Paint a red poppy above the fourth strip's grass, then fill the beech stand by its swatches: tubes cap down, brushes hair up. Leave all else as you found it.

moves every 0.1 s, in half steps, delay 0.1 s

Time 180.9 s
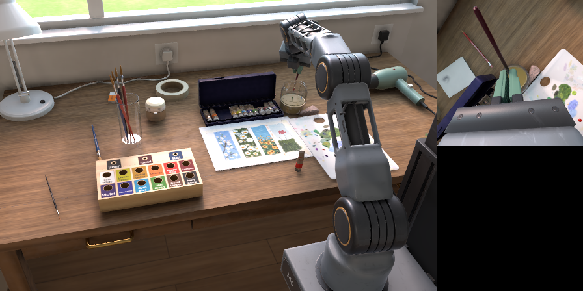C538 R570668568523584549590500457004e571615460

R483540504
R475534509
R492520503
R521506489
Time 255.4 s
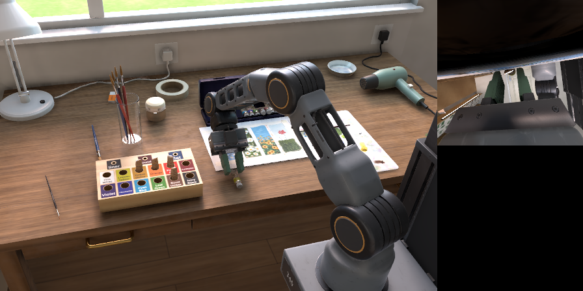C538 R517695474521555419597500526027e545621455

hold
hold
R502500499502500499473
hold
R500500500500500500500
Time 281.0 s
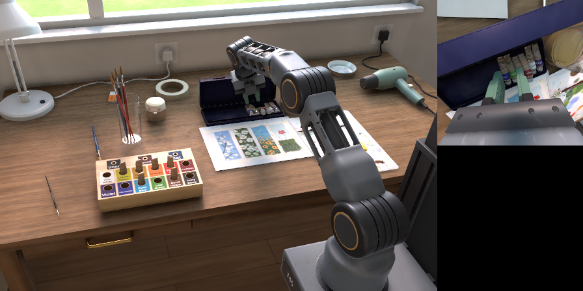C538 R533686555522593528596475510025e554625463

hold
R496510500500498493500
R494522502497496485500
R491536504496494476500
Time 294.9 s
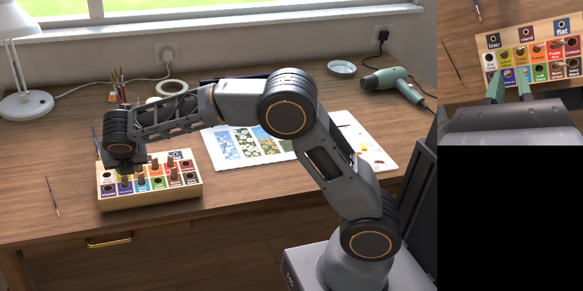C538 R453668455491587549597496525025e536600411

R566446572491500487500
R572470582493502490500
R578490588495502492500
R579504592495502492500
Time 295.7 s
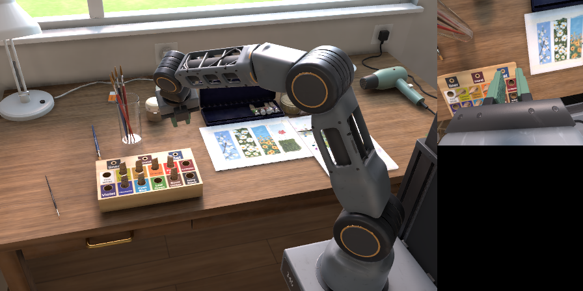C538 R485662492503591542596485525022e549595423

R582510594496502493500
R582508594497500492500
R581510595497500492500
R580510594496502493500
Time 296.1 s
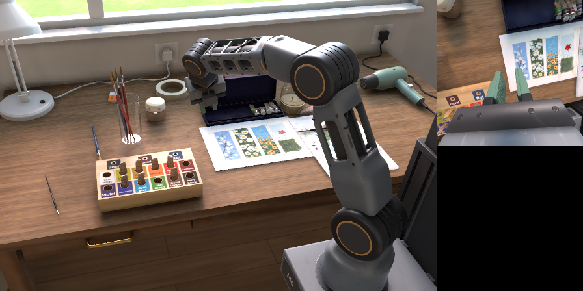C538 R502665512508592539595481525022e553597431

R580508594496502493500
R582508594497502492500
R582510594497502492500
R580516594497502492500
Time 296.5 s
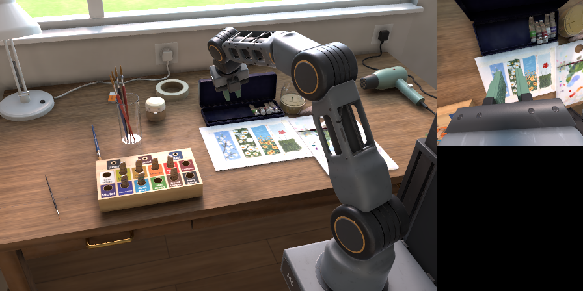C538 R520667532513592536594477524022e555603443

R574530585496502491500
R569548577495502489500
R560568566494502487500
R549578557494502487500
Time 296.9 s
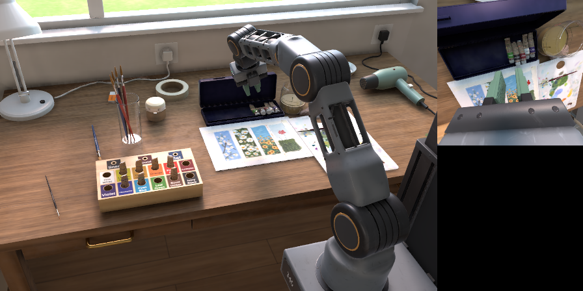C538 R535676548521593531593471524022e557614456

R534566538495502489500
R520544523497502492500
R509520511
hold
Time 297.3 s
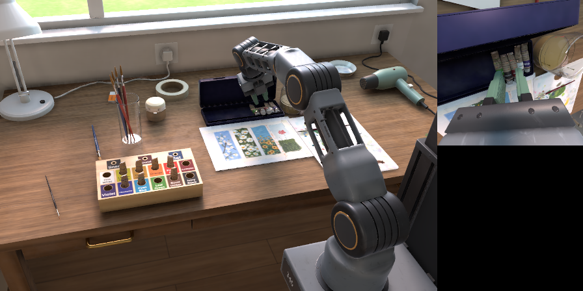C538 R540686554527592528591466524022e556623463

hold
hold
hold
hold
R507502507502500492500
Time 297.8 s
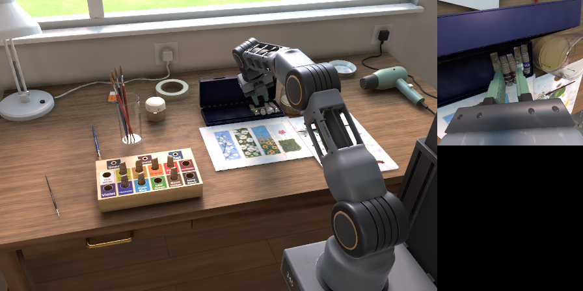C538 R540686554527592529591466524022e556623463

R518504517505500482500
R528508525506500472500
R532510527508500468500
R520516520506500477500
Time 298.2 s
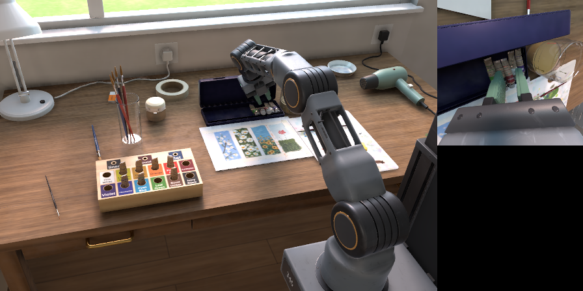C538 R544687558539586532585453522022e554629465

R507520507
R500516500
hold
R491502497
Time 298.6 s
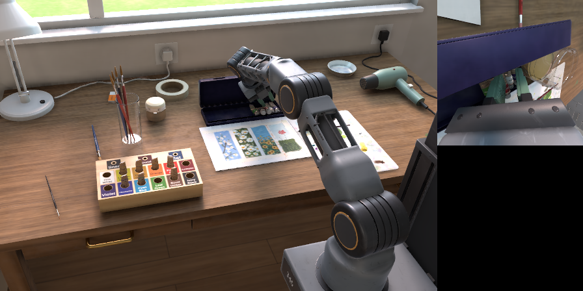C538 R546691560545583533582446521022e554631466

R481502493
R474502493
R475500495
R475502495
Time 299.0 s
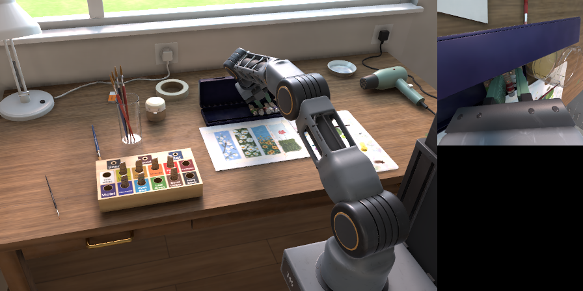C538 R542691559545583533582446521022e552632466

R477500494
R482500495
R492498498
R500490500
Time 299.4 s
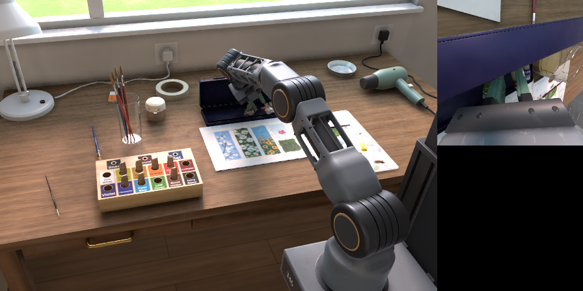C538 R538691558545583533582446521022e550633466

R504482500499500506500
R502480496496502524500
R495486492492504543500
R489494486491506556500
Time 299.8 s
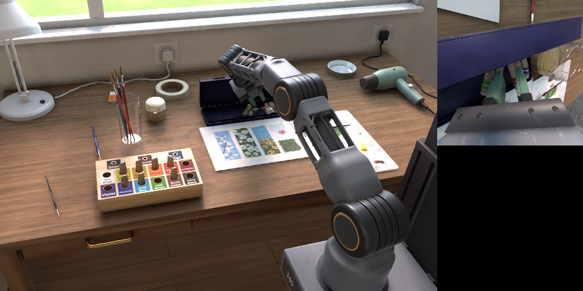C538 R538688557536588531587456521022e553628465

R485498484491508563500
R485500484490508566500
R486500485491506560500
R491500489493506545500
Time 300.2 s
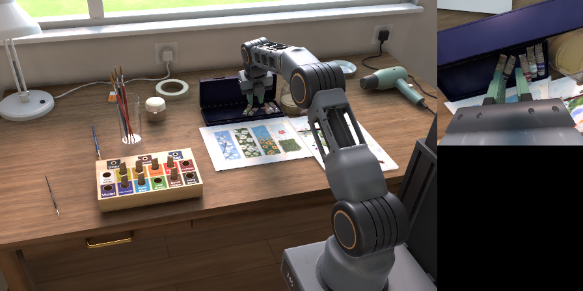C538 R535688554496597524598500518022e562620463

R493498493498504530500
R495500496498502516500
hold
hold
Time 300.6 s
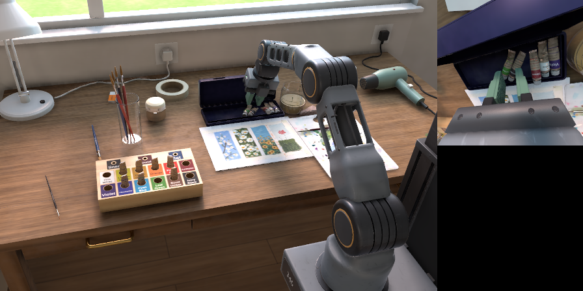C538 R534687553478595523597518515022e564618462

hold
R498502501505508492500
R496506505510516482500
R490510507514526467500
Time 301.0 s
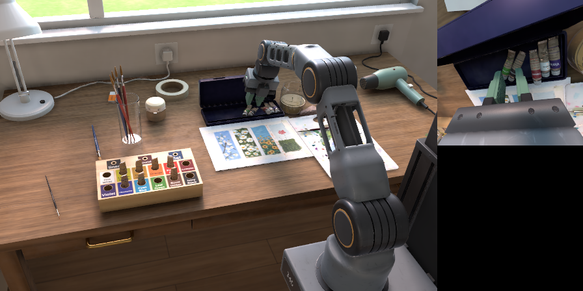C538 R534688553483595525598515512022e563618461

R488514510517536453500
R484514513517540446500
R484512513516540444500
R489512512511534447500
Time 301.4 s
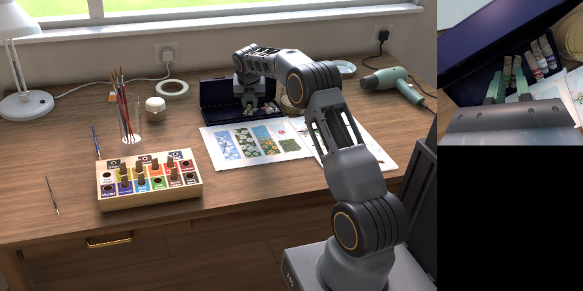C538 R531691555521591535598482487022e551627463

R489512509507528455500
R493518504504518473500
R497520499
R502514499501502497500
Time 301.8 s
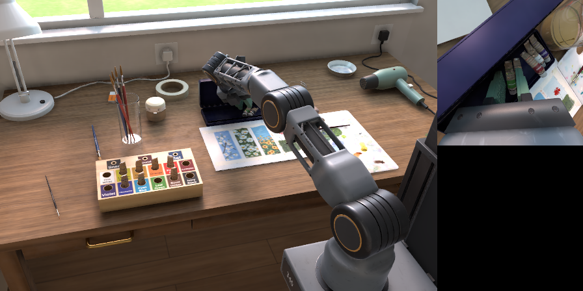C538 R529694557549581533586460470022e544642466

R500508500499500498492
R500504500
hold
hold
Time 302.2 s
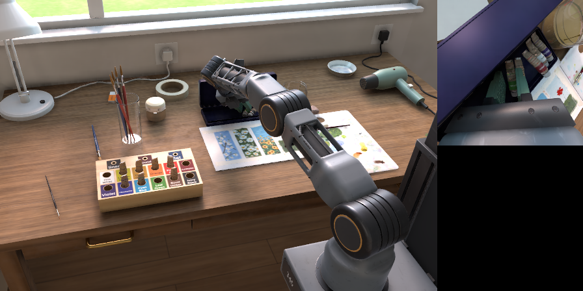C538 R529695556550580532586459470018e544643466

hold
R497498499
R491496497
R482496495
R478500492500500500510
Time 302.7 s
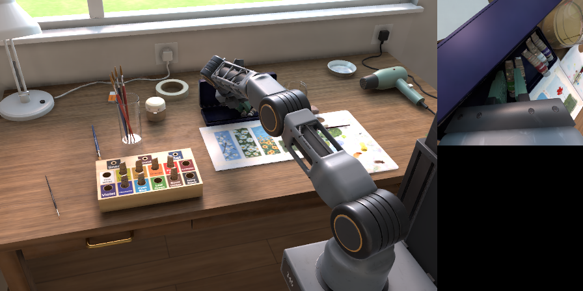C538 R528695556550580532586459470017e543644466

R485502495
hold
hold
hold
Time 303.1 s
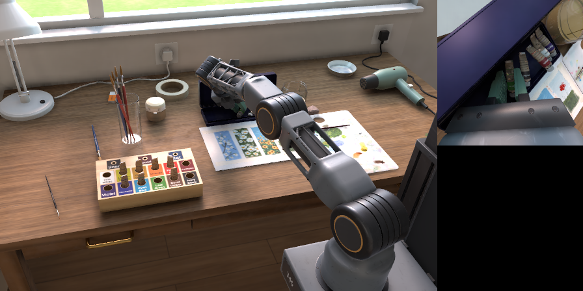C538 R525695555550580532586459470025e542645466

hold
R500500500500500504500
R504502502504502521500
R507502503507502541500
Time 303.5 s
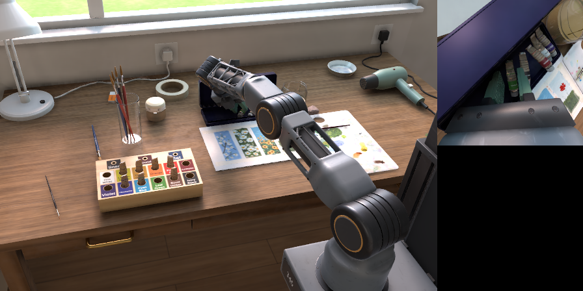C538 R525695555548582533587461470027e544641466

R506504501509502547500
R504506500508502545500
R502510499506502534500
R502508499504500524484
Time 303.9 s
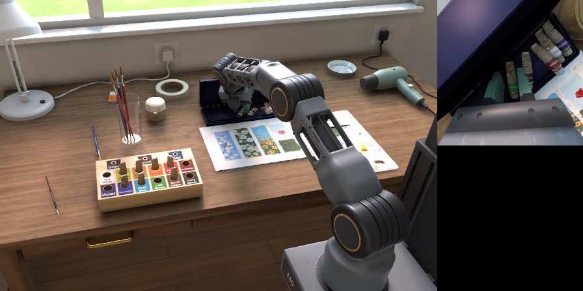C538 R527696556521590537594492467027e551627463

hold
R500500500500500504500
hold
R500500500
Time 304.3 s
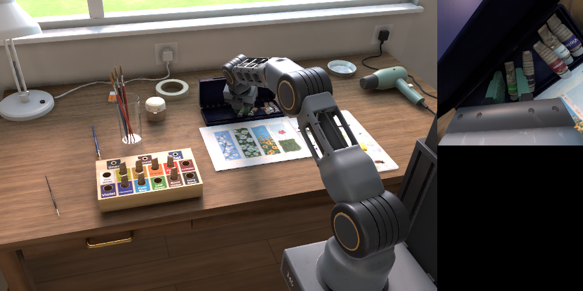C538 R527697556514591538594500467018e552626463

hold
hold
R500500500500500500493
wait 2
R500488500
R500476496500498500500
R498462478500494500500
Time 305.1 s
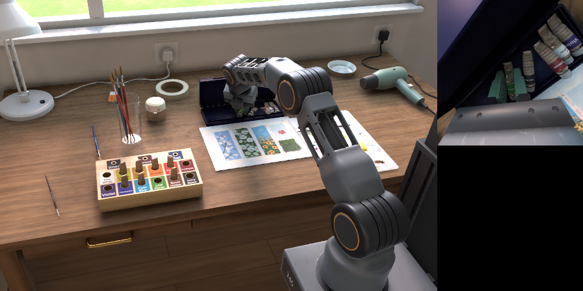C538 R527696556514591538594500467017e553625462

R494460454500490500500
R489464421500484500500
R487474392500478500500
R487484377499474498500
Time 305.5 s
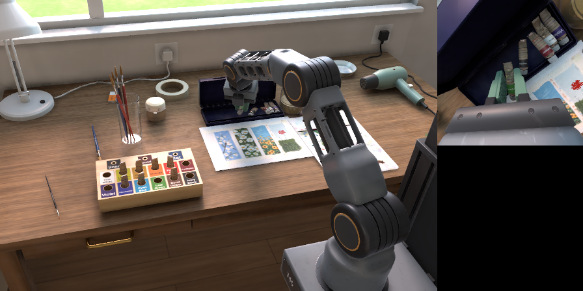C538 R525688544510591540597500476017e555609450

R488494374497474499500
R485502374497474499500
R484504372498474501500
R485508374500474500500
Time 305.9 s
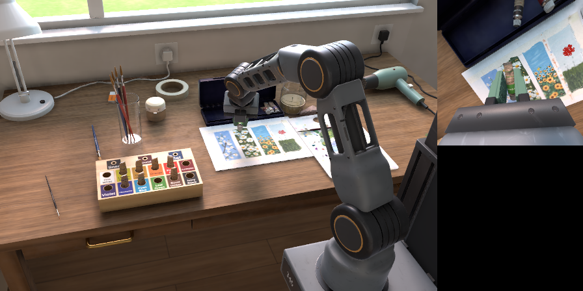C538 R522687517503591541600500495017e559596433

R485512374499474498500
R486518376497474499500
R486524378498474501500
R489530391498476501500
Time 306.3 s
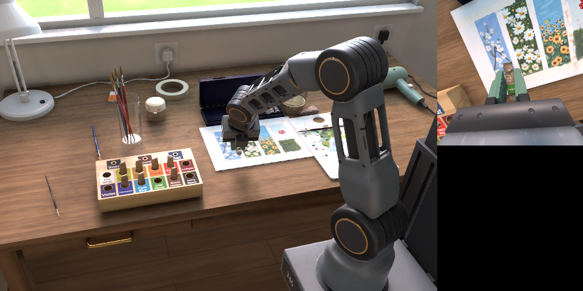C538 R519690491495591541599500513017e564590419

R491534408497482499500
R495532441497490499500
R498528471500496500510
R501518490500498500500
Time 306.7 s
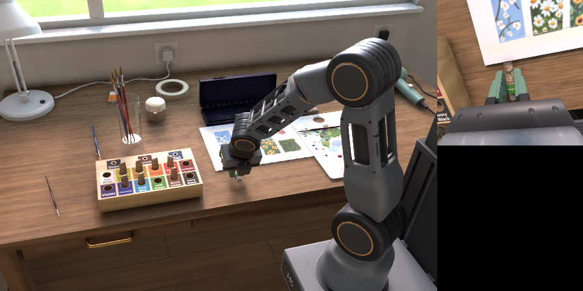C538 R517696475490591540597500524017e564589416

hold
hold
hold
hold
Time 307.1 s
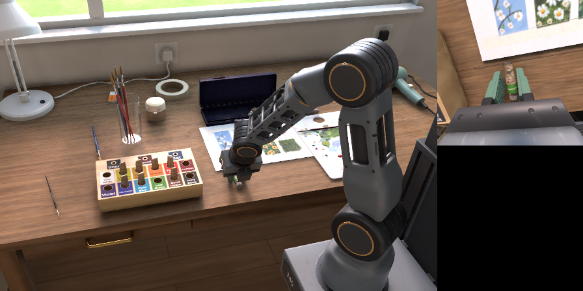C538 R517698474490591540597500525027e563589416

R500500500497500499500
R500502500489500498500
R500502500478502492500
R502504499462502489500
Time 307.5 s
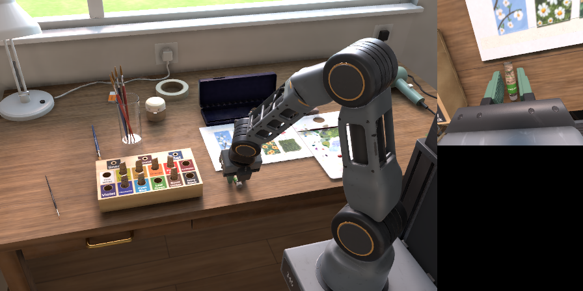C538 R517698474492593535597500525027e563589417

R501504494446500487500
R498502494438500485500
R497496495433500484500
R498494497433500484500
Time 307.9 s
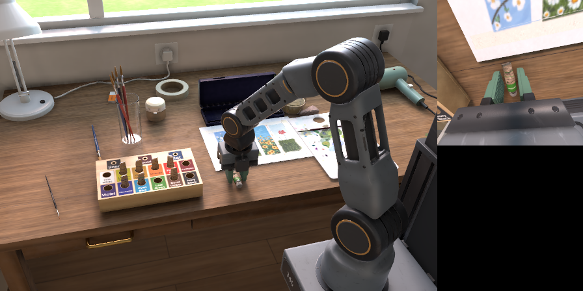C538 R518699473502600497597499525027e557594428

R500492500433500484500
R501492502431500482500
R500492504431500482500
R499492506433500481500
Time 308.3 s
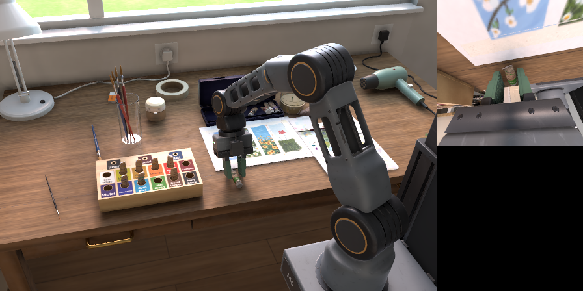C538 R517697473513586450597500525027e550606444

R499494506436500482500
R499496503451500487500
R501498502467500490500
R501500502484500494500
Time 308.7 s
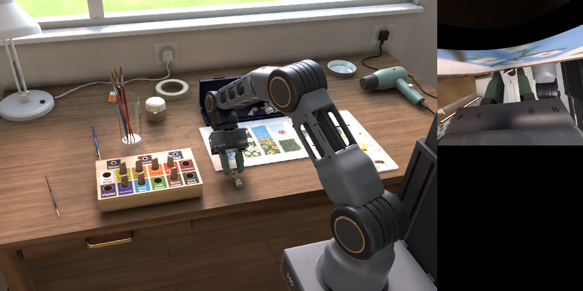C538 R517695474520557421597501525027e545620455

hold
R502500499
hold
R500500500500500500473
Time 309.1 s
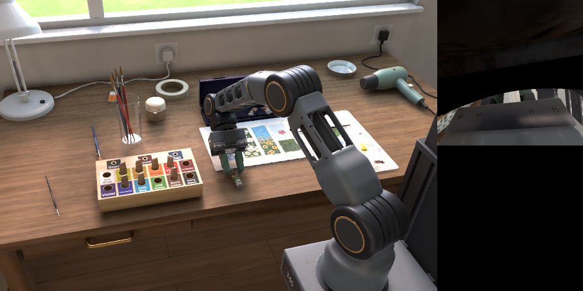C538 R517695474521553418597500525027e544622456

hold
hold
hold
hold
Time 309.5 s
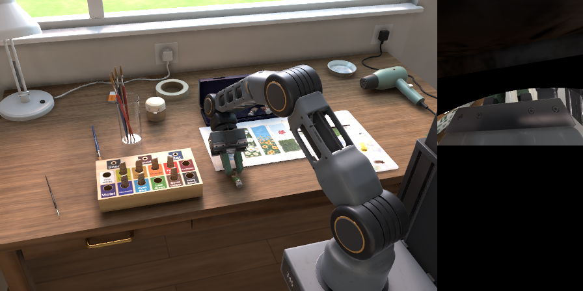C538 R517695474521553418597500525016e544622456

hold
hold
R499492498506500501500
R501482497514500503500
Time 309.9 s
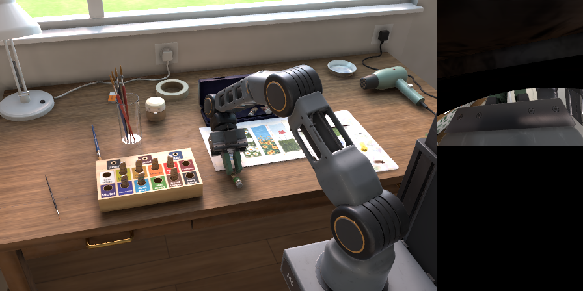C538 R517695474521554419597500525015e545621455

R499466487529500508500
R493458474543500511500
R481458448554498513500
R468466425559498514500
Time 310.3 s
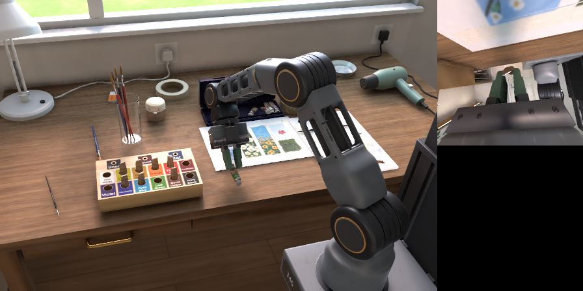C538 R515688468517576437597500525015e549605442

R453472421563500516500
R438474433564500518500
R425472451564500518500
R417470461566500517500
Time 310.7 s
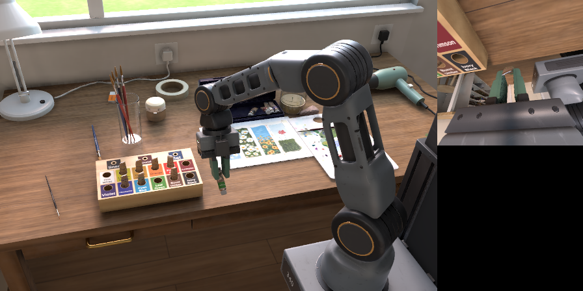C538 R503682454506598479597499525015e557591418

R412468471566500517500
R409468480566500517500
R404468495561500517500
R402468511556500516500
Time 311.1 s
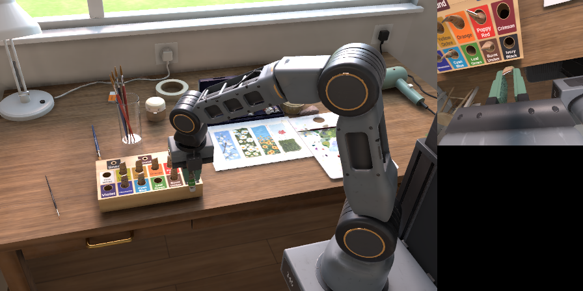C538 R484675449495597525597499525015e557589409

R410480520549500513500
R428496521540500510500
R456514517523500506500
R483524511509500503500
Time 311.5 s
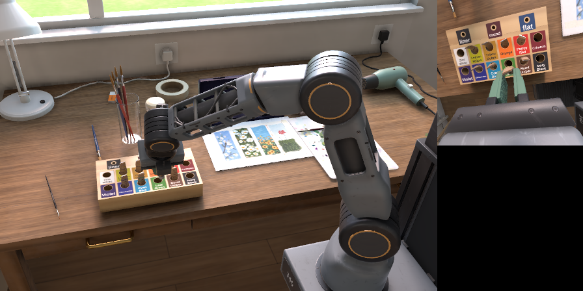C538 R469673452487585551597500525015e548593408

R500520504
hold
R501502502
hold
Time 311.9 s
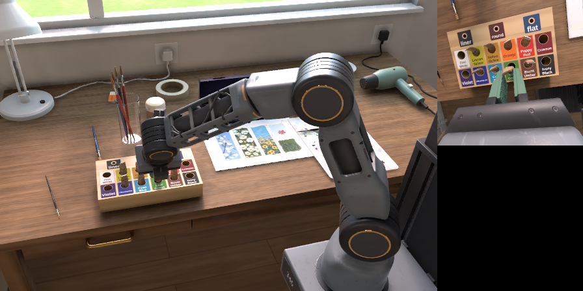C538 R468676453487585551597500525015e547593409

hold
hold
R499504506
R497508509
R497510514
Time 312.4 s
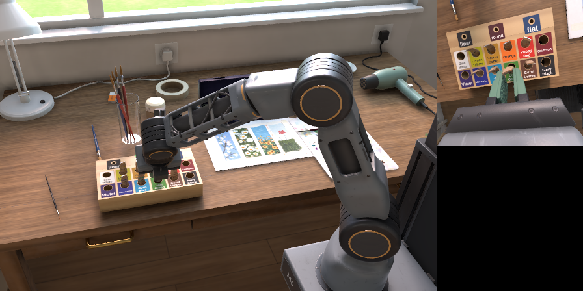C538 R468677454487585551597500524015e546594409

R499508513
R498508508
R498510501
R499516498
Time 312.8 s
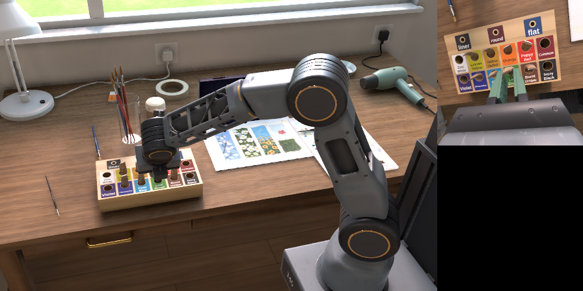C538 R468679456487585551597500524015e545594410

R501522497
R501522497
R502522499
R499522503
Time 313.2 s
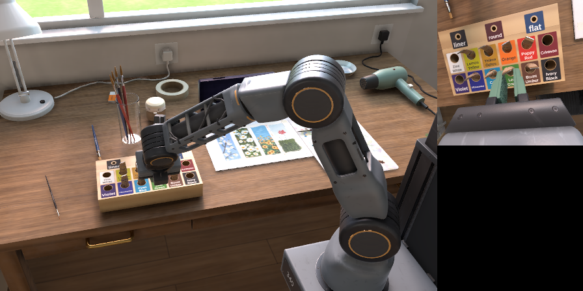C538 R468683455487585552597500524015e543595410

R502518499
hold
R500504500
hold
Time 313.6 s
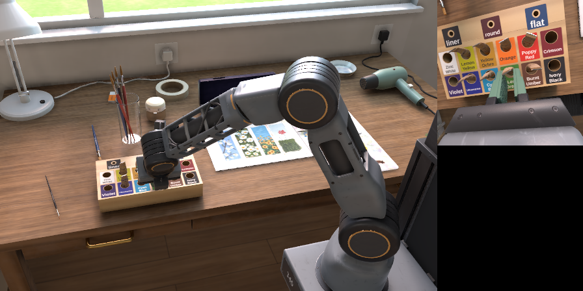C538 R468685455487585551597500524015e542596411

hold
R500500500500500500510
hold
hold
hold
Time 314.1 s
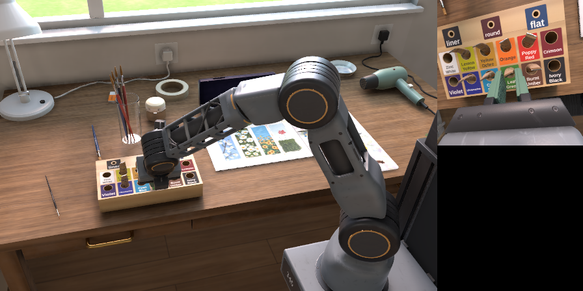C538 R468685455487585551597500524025e542596411

R500496500
R500482500
R501462502
R507436510499506498500
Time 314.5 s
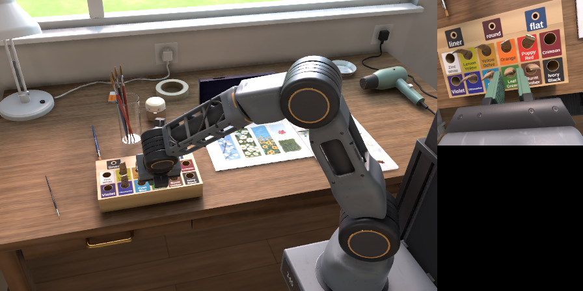C538 R468682455487585551597500525025e544595410

R515418524500512496497
R530410543498518494500
R542416561500524493500
R552442576500524493500
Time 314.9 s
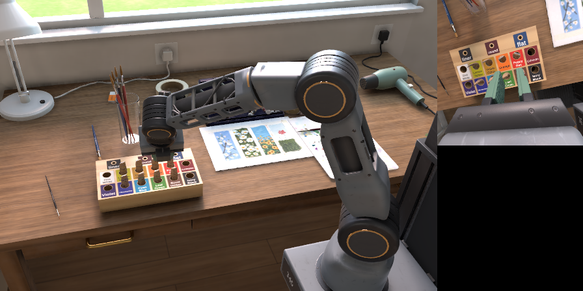C538 R474664464496586552599497512025e551592411

R558470586498520494500
R565492596500516496500
R570504600500514496500
R570510600500512496500
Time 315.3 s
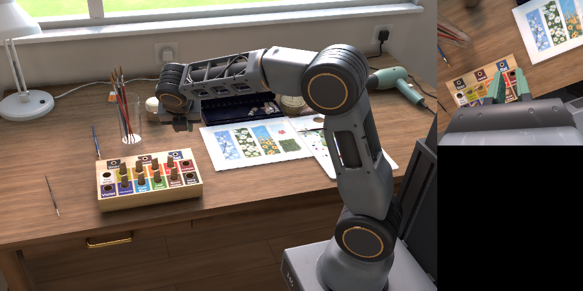C538 R487660483506586550600493500022e553592416

R568510601500512496500
R568510601500512496500
R569510603500512496500
R569512603501512497500
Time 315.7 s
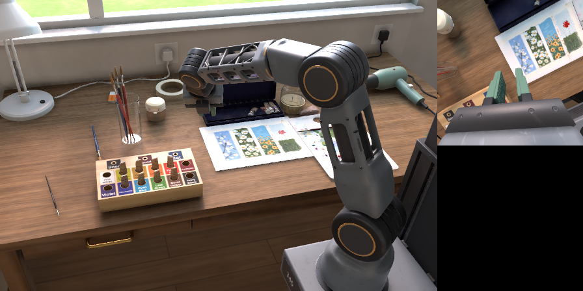C538 R502662504513586549599490491022e554594425

R569512603501514497500
R568510601498514497500
R568510601498512497500
R568512601500512496500
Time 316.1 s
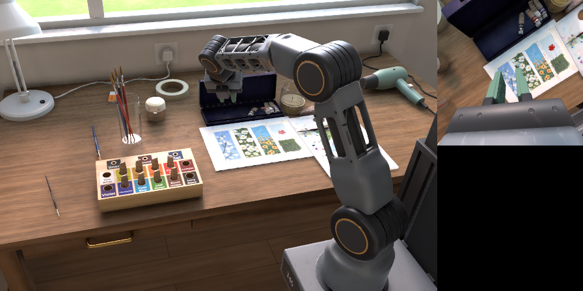C538 R517665526519587546598488482022e554599436

R567516600500514496500
R561530591500516496500
R555548581498518497500
R546570568497522495500
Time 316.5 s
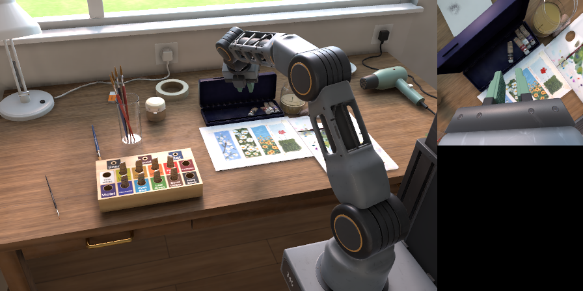C538 R530671545527587542595485471022e554610451

R538580554498522494500
R527568538498518494500
R515544524499512498500
R507522510
